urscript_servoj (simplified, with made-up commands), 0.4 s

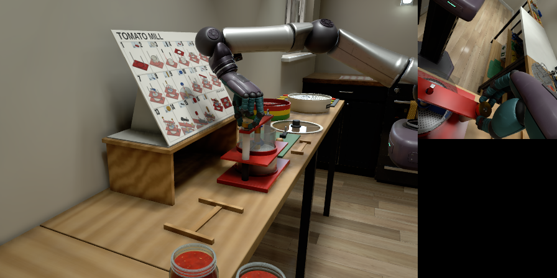R joints -5 66 64 49 -24 108 -120, 504 287 182, 0 0 -100, -99 14 0, 20, tips 15 27 124, 24 62 126, 6 62 125, -10 40 65, -21 39 58. Torso joints 706. Base. Camera 195 1102 395, 44 -85 -29, -89 -46 0
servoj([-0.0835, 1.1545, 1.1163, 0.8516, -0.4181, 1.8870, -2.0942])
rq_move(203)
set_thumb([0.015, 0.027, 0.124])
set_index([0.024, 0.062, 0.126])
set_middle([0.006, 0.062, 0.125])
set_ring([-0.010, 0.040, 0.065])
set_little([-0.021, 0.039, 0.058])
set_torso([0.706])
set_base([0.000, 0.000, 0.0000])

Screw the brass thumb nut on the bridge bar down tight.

servoj([0.0881, 1.0641, 1.1091, 1.0766, -0.2718, 1.5304, -1.7131])
rq_move(247)
set_thumb([0.018, 0.062, 0.110])
set_index([0.021, 0.043, 0.119])
set_middle([0.005, 0.047, 0.118])
set_ring([-0.010, 0.040, 0.060])
set_little([-0.020, 0.040, 0.055])
set_base([0.000, 0.000, -0.0002])
